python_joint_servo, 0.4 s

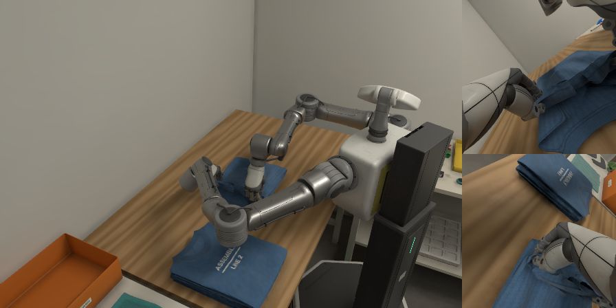R joints 100 1 -76 98 91 -67 5, 362 283 52, 13 -32 -94, -34 87 -34, 0, tips 18 47 133, 24 61 135, 6 60 134, -11 56 131. L joints 16 85 -15 110 136 -47 -59, 543 362 52, 18 -40 -90, -39 81 -44, 2, tips 18 -45 132, 25 -64 135, 7 -63 135, -11 -58 132. Torso joints 556. Base. Camera -542 1205 1073, 64 -55 -54, -65 -76 -1
right.servo_j([1.741, 0.017, -1.332, 1.716, 1.594, -1.169, 0.092])
right.gripper.move(0.000)
right.move_thumb(0.018, 0.047, 0.133)
right.move_index(0.024, 0.061, 0.135)
right.move_middle(0.006, 0.060, 0.134)
right.move_ring(-0.011, 0.056, 0.131)
left.servo_j([0.274, 1.483, -0.268, 1.928, 2.367, -0.814, -1.027])
left.gripper.move(0.002)
left.move_thumb(0.018, -0.045, 0.132)
left.move_index(0.025, -0.064, 0.135)
left.move_middle(0.007, -0.063, 0.135)
left.move_ring(-0.011, -0.058, 0.132)
torso.move(0.556)
base.move(0.000, 0.000, 0.000)

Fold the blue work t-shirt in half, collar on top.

right.servo_j([1.722, 0.010, -1.339, 1.714, 1.571, -1.142, 0.094])
right.move_thumb(0.019, 0.063, 0.126)
right.move_index(0.022, 0.049, 0.131)
right.move_middle(0.006, 0.056, 0.132)
left.servo_j([0.252, 1.478, -0.258, 1.915, 2.373, -0.823, -1.053])
left.gripper.move(0.000)
left.move_thumb(0.019, -0.060, 0.126)
left.move_index(0.023, -0.051, 0.131)
left.move_middle(0.007, -0.057, 0.132)
left.move_ring(-0.011, -0.058, 0.131)
base.move(0.000, 0.000, 0.001)
